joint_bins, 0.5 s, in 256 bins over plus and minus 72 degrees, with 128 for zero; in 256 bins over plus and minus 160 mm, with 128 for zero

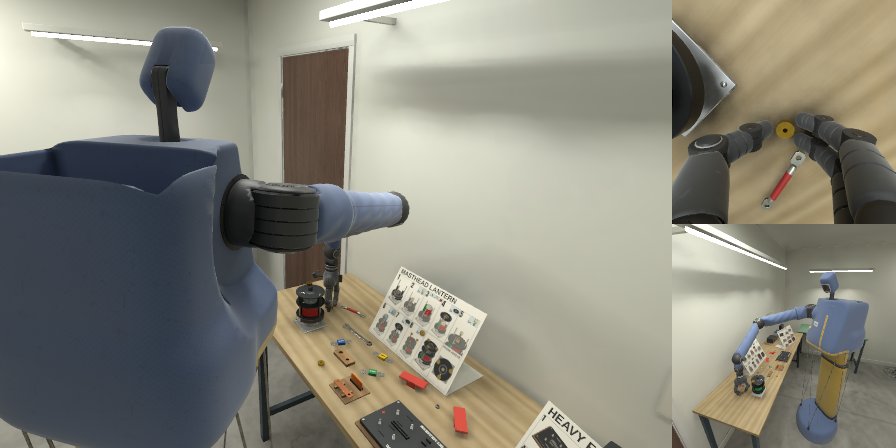R joints 80 22 -112 69 -62 0 139, 876 -152 872, 0 0 -100, 100 0 0, 28, tips 0 -26 176, 15 24 178, -15 24 178. Torso joints 936. Base. Camera -627 -501 1780, 92 21 -32, 23 -97 3

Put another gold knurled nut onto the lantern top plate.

128 128 128 128 128 128 128 4 128 135 128 128 122 128 128 121 128 128 128 128 128
